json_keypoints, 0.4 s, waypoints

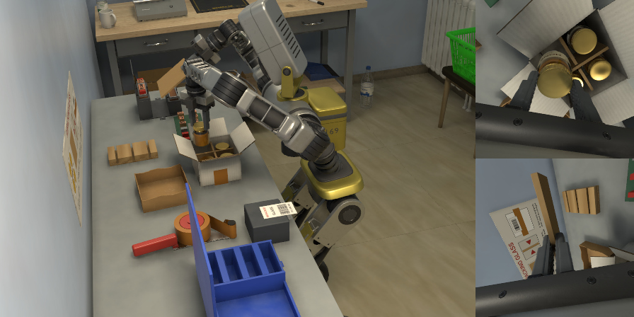R 350 -304 309, 82 1 -58, -58 -1 -82, 5. L 341 -100 181, 0 0 -100, -68 73 0, 47. Base. Camera 529 1639 1096, -15 -84 -52, -98 21 -6
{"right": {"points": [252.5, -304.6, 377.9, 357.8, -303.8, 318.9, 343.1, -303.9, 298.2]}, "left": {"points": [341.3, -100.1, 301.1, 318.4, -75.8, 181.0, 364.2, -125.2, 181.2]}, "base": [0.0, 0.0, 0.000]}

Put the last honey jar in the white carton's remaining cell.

{"right": {"points": [252.4, -304.4, 378.1, 356.1, -303.7, 316.9, 344.5, -303.8, 300.6]}, "left": {"points": [340.7, -99.2, 249.4, 320.5, -77.7, 129.4, 360.9, -121.3, 129.5]}, "base": [-0.1, 0.0, 0.000]}
